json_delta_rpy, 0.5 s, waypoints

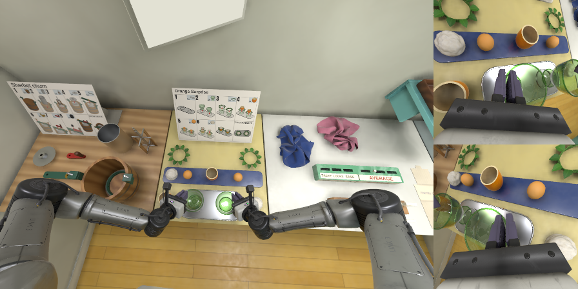R 315 -69 113, 58 48 -66, 48 -86 -20, 6. L 303 160 113, 66 -32 -68, -26 -95 20, 6. Base. Head 5 66. Camera 219 5 884, 40 4 -91, 9 -100 0

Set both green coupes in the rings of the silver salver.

{"right": {"position": {"x": -1.2, "y": -3.2, "z": -6.8}, "rotation": {"roll": -0.3, "pitch": 0.1, "yaw": -0.4}, "grip": 0.01}, "left": {"position": {"x": -3.4, "y": -3.2, "z": -7.4}, "rotation": {"roll": -0.3, "pitch": -0.2, "yaw": 0.8}, "grip": 0.00}, "base": {"forward": 0.0, "left": 0.1, "turn_left": 0.0}, "head": {"pan": -0.1, "tilt": 0.0}}
